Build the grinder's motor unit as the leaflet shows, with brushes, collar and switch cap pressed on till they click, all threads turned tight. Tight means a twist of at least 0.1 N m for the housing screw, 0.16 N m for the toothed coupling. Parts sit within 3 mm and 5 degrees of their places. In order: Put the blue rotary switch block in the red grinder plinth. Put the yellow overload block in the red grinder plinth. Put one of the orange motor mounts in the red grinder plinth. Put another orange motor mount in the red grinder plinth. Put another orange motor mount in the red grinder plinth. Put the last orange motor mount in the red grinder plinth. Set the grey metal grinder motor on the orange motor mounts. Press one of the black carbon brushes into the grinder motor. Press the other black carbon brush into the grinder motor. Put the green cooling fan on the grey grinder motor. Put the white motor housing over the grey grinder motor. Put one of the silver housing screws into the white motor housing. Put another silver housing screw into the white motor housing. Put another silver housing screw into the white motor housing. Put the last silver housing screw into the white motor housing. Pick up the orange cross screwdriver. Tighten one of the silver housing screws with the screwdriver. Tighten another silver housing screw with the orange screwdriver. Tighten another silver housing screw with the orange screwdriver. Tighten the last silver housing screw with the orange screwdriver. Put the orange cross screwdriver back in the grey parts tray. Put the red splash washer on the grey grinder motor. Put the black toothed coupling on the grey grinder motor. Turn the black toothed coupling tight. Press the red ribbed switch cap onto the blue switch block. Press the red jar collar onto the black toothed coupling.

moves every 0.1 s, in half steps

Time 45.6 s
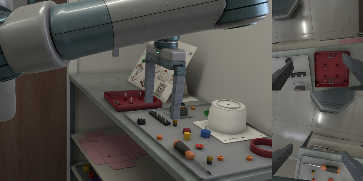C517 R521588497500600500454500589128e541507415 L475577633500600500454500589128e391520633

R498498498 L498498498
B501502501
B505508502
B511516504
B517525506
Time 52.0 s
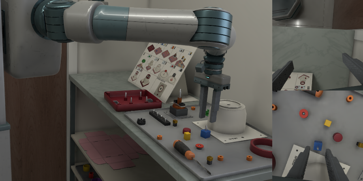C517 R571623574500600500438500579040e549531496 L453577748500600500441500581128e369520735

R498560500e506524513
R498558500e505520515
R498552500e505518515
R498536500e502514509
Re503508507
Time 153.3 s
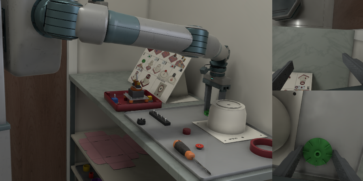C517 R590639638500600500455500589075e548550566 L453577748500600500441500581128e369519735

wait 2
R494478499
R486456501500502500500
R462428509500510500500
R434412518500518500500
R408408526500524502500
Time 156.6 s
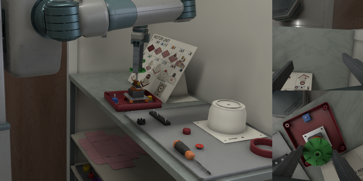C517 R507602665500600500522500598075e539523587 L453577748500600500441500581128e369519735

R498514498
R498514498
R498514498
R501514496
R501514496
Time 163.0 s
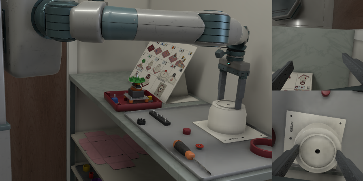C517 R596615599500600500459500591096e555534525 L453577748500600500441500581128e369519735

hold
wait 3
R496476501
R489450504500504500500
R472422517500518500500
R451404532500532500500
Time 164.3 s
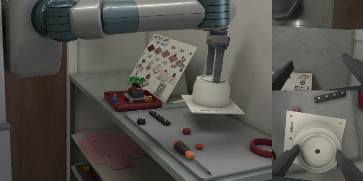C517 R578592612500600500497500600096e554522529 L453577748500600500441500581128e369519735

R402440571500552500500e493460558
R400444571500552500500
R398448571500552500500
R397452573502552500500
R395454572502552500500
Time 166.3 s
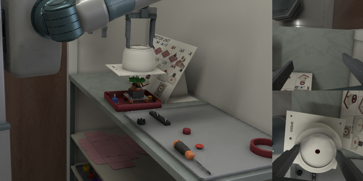C517 R507575666500600500594499535096e535501585 L453577748500600500441500581128e369519735

hold
hold
hold
R497522495500500502500
R497548493
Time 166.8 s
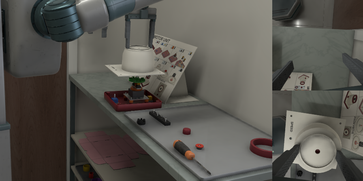C517 R507577666500600500594500535096e535501585 L453577748500600500441500581128e369519735

R497572493
R497580493
R499584496
R497584495
R499578496
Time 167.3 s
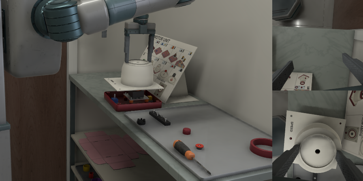C517 R507594665500600500594500535096e537510586 L453577748500600500441500581128e369519735

R499566496
R499544496
hold
hold
hold
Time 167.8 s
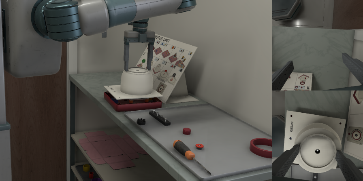C517 R507601665500600500594500535096e538516587 L453577748500600500441500581128e369519735

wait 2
R498498498
R498500498
R499504496
R499508496
R501512496
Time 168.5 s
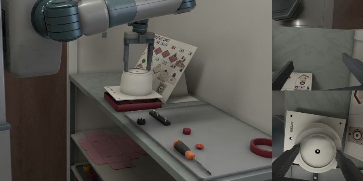C517 R506603665500600500594500535096e538516588 L453577748500600500441500581128e369519735

R501512496
R500512498
R498512498
R498512498
R499512496
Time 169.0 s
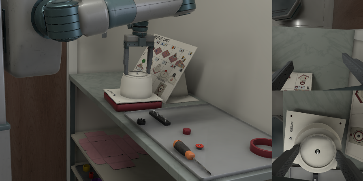C517 R506606665500600500594500535096e538518588 L453577748500600500441500581128e369519735

R499510496e497506508
R499506496e497502506
hold
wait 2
R501496496
R503494496
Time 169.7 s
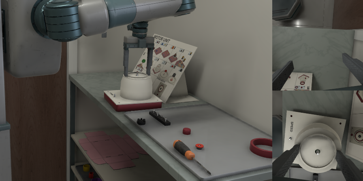C517 R506607665500600500594500535096e538518588 L453577748500600500441500581128e369519735

hold
R501498496
hold
hold
R498498498
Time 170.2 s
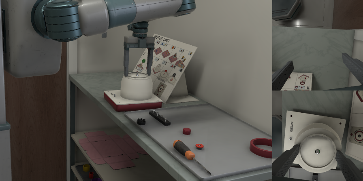C517 R507607665500600500594500535096e538518588 L453577748500600500441500581128e369519735

hold
hold
R498500498500500500510
R500500498500500500508
hold
R501500496
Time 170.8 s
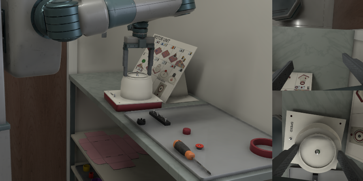C517 R507607665500600500594500535104e538518588 L453577748500600500441500581128e369519735

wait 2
R501484494
R504472487
R515468462
R529476432
R543492400500498500500
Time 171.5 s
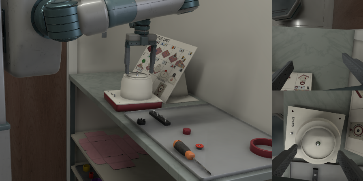C517 R509603659500600500594500535104e540516584 L453577748500600500441500581128e369519735

R555506380500496500460
R559518366500496500460
R562526363500496500460e548510373
R560534363498496502460e542514371
R559538364498496502460e536518368
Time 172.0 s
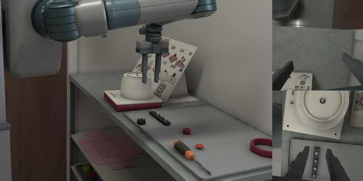C517 R521608634500600501593500538028e550517560 L453577748500600500441500581128e369519735

R559544364498496500478e530528369
R559550366500496500500e521530372
R556560370500496500500
R553568378500496500500
R543574400
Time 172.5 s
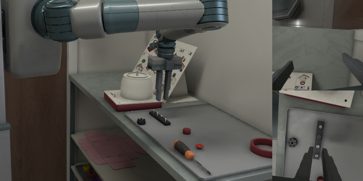C517 R533619609500600501591500540022e554522533 L453577748500600500441500581128e369519735

R529572428498498500500
R518552457498498500500
R508530479
hold
hold
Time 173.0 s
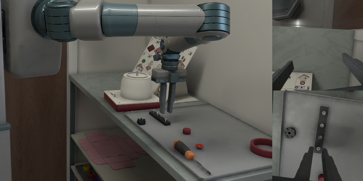C517 R536628602500600500591500542022e555529525 L453577748500600500441500581128e369519735

hold
hold
R502514498
R504528501
R504540501
R502540500e502522513
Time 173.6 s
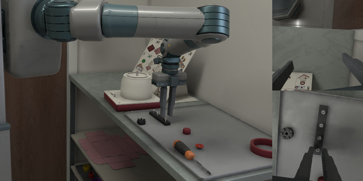C517 R536632602500600500591500541022e555531526 L453577748500600500441500581128e369519735

R498528498e502516511
R498514498e499504506
hold
R498502498502500498486
hold
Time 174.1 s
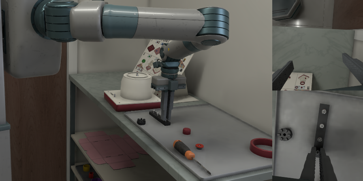C517 R536635602500600500591500542010e555532527 L453577748500600500441500581128e369519735

hold
R501498496500500500500
hold
hold
hold
R498484498
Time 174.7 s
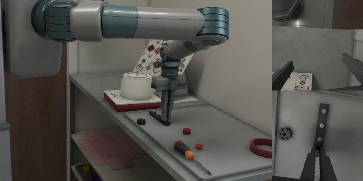C517 R536635602500600500591500542010e555532527 L453577748500600500441500581128e369519735

R498466500
R498450500
R497442506
R495448528
R494456554
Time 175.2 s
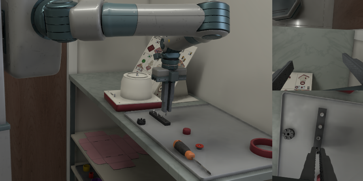C517 R536626605500600500591500541010e555528526 L453577748500600500441500581128e369519735

R490468588500498500500e500486589
R489478614500496500500e495490617
R486488630500494500500e490498632
R485496636e483506637
R485498638500496500500e477512636
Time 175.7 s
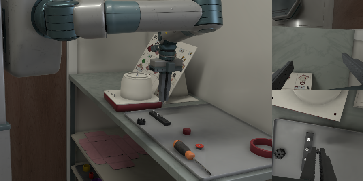C517 R534623628500600500590500544010e554526547 L453577748500600500441500581128e369519735

R483500637500496500500e469512637
R485502625e468520620
R486504607502496498500e467518604
R491502572 Le508496499
hold
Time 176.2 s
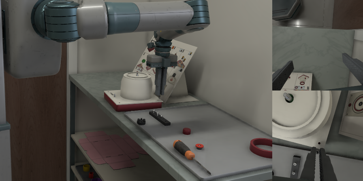C517 R532623649500600499589500546010e548528570 L453577748500600500441500581128e369519735

hold
hold
hold
hold
hold
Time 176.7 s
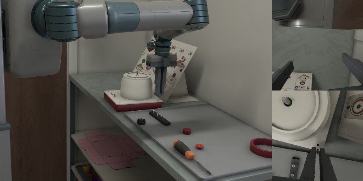C517 R532623650500600500589500546010e547528571 L453577748500600500441500581128e369518735

R498500502500500502500
R497502504501500504500
R495504505
R495506505501500504500
R495508503
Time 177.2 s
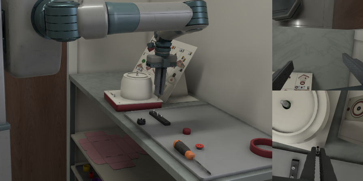C517 R531624652498600500589502546010e547529572 L453577748500600500441500581128e369518735

R498510502
R498512500
R498514498
R499514496
R499514496
